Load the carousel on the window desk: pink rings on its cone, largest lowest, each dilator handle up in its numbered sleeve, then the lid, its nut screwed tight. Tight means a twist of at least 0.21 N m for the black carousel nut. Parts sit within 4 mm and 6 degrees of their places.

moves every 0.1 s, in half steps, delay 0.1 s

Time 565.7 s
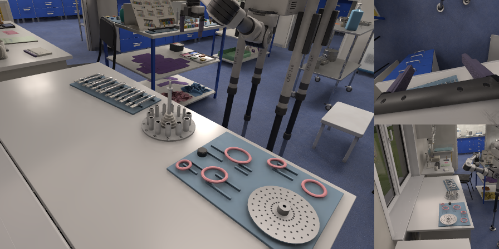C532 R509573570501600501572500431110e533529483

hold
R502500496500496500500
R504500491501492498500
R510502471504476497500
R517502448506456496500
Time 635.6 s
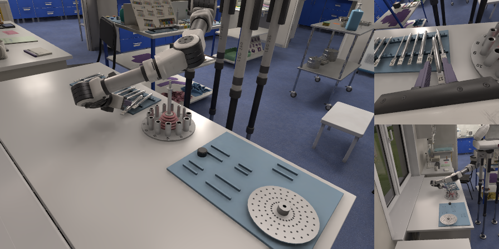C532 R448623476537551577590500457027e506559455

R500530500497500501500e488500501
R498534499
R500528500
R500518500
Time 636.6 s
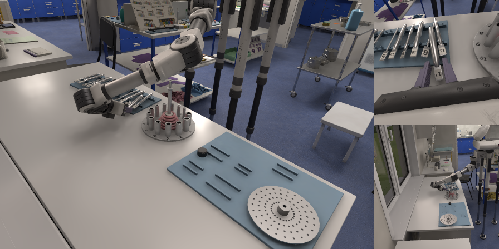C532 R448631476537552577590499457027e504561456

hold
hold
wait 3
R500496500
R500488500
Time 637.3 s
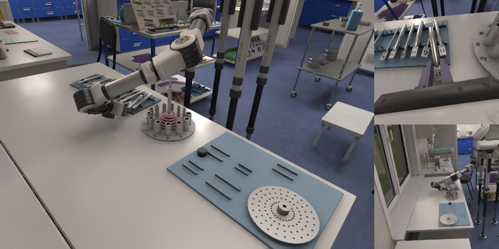C532 R448631476537553577590499457017e504561456

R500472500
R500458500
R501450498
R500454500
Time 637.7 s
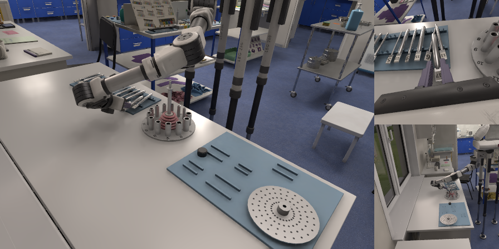C532 R448623476537553576590499457014e506557454

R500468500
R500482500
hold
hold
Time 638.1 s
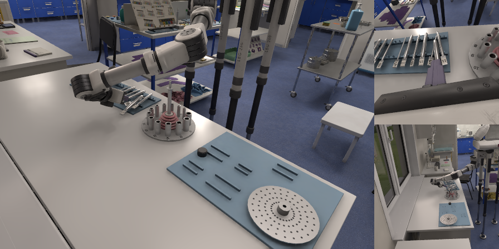C532 R448618476537553577590499457000e507555454

hold
R500500500500500500527
hold
hold
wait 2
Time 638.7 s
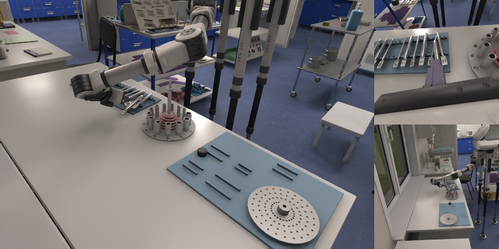C532 R448618476537552577590499457012e507555454

hold
hold
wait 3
R496502498496502503500
R496506496494504504500
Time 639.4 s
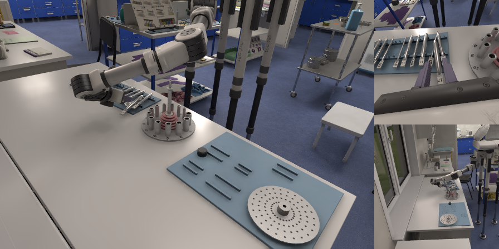C532 R448619476537553576590500456027e507555454

R494514495493504505500
R496526496494504504500
R496536498495502502500
R497542501
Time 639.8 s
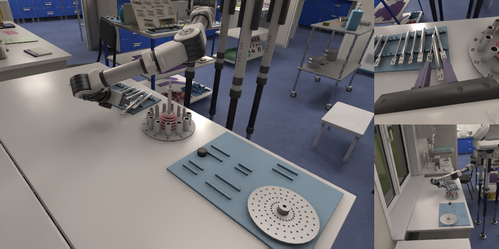C532 R447623475538558572589500454027e506556454

R500542500
R500536500
R500524500
R500512500
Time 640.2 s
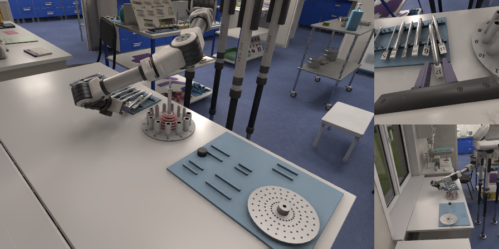C532 R446631475538558572589500454027e504560455

R500506500
R500502500
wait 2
R500500500500500500473
hold
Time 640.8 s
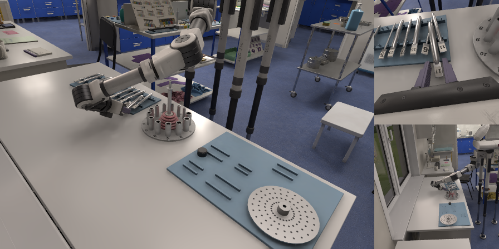C532 R447631475538558572589500454027e504560456

hold
hold
hold
hold
hold
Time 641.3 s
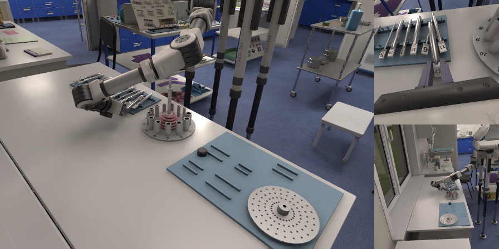C532 R447631475538558572589500454017e504560456

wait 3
R499500497
R498500495
R495500488
R489500481
R487500476
R487500473
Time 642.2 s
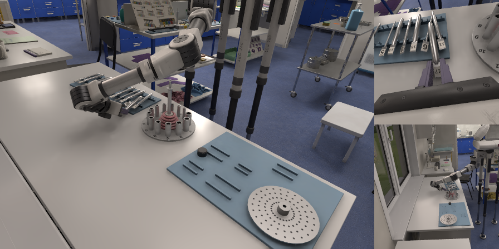C532 R445632472537558572589500454017e501561456

R486500471
R486500471
R486500475
R488500479
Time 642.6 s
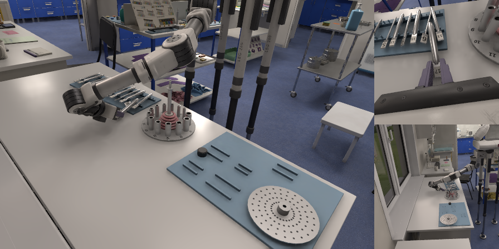C532 R442632466537558572589500454017e495562458

R494500486
R497500492
hold
hold
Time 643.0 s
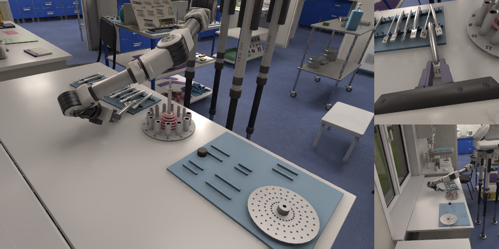C532 R441632463537559572589500454017e493562459

hold
R500492500
R500480500
R503460499500498500500
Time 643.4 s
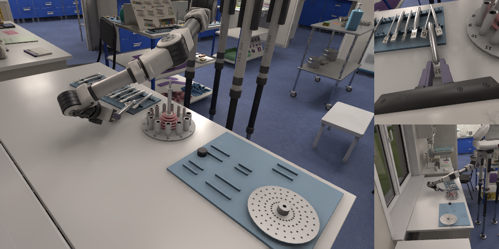C532 R440631464538558572589500454017e493561458

R509444496497492501500
R524426487486478506500e589436469
R541416480472464511500
R562408479458454513500
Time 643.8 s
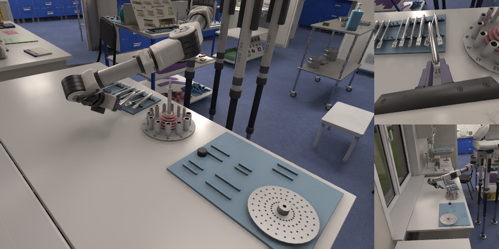C532 R445617461524568569595499467017e511549453

R573406483448446510500
R582410492441442506500
R589416502437440500500
R590426516437438491500e632366577
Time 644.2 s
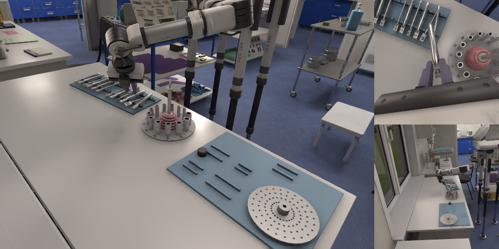C532 R461598459497592538600500509017e548522458

R588436526441438484500e606408575
R580448528449436481500e581464556
R573456528459432480500e561506535
R569466523471430481500e543518521
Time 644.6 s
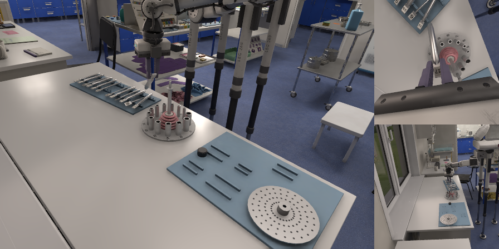C532 R479587465501600499585500553017e567510471

R566476520479430483500e530510517
R560482519486430484500e517504511
R554484518490430484500
R546484516493430483500
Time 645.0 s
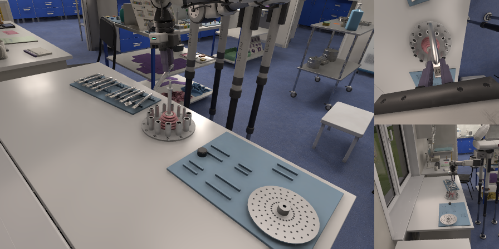C532 R491582468516598491548501588017e572510474

R539482515494430481500e490488497
R531484513496430480500e487502489
R529486510500430482500
R525486504503430481500
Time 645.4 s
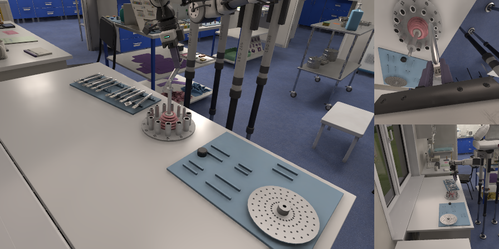C532 R499579471532595500499500600017e569507474

R521484499503432481500
R516486495505432480500
R517488488507432481500e494502495
R516488481510432485500e509530491
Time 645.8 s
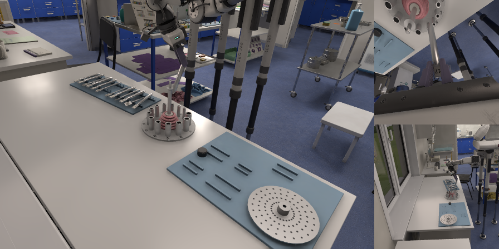C532 R503577470540589523451500587017e566504473

R518490478512432486500e513528496
R518490473513432487500
R516492472515432487500
R512496470516432490500
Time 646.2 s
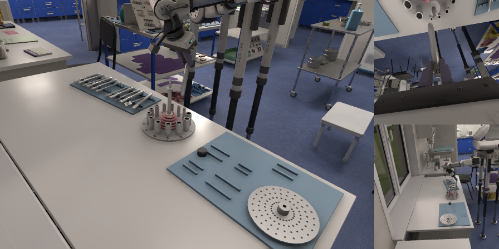C532 R507575464530581550415500552017e569508473

R511502470517432493500
R509514473515440496500
R508528479514450498500
R504544487510468498500e510520498
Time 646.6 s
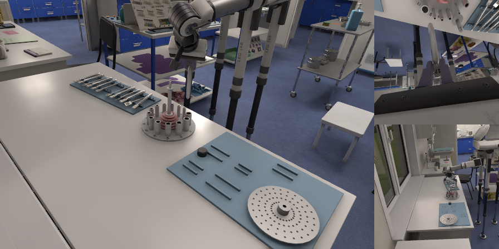C532 R508578459507573568401500511017e573512474

R502552492504484500500e501516494
R499542497500494500500
R500522500
R500506500
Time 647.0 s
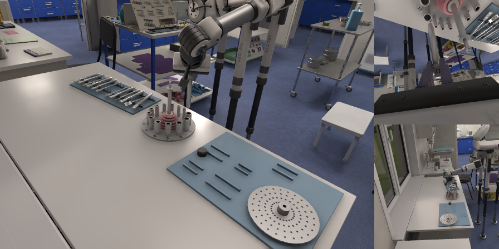C532 R509586458502572569400500503017e573515473

hold
hold
R503498499502500501500
R507498499
R505500498503500499500
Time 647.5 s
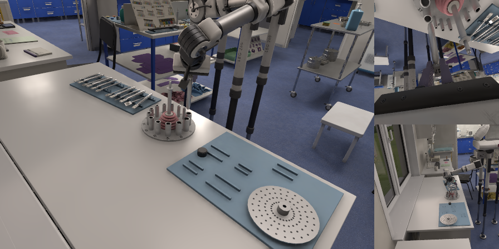C532 R509586458502572570400500503017e573516473

R503504499
R500512500
R500522500
R500528500
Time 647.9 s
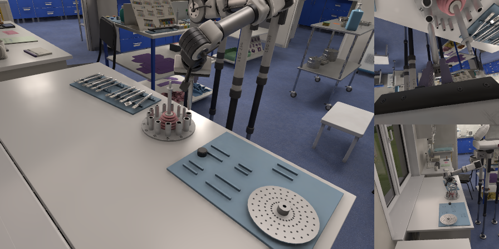C532 R510588458502571570400500503017e573517473

R500532500
R500538500
R500542500
R499542502502500501500
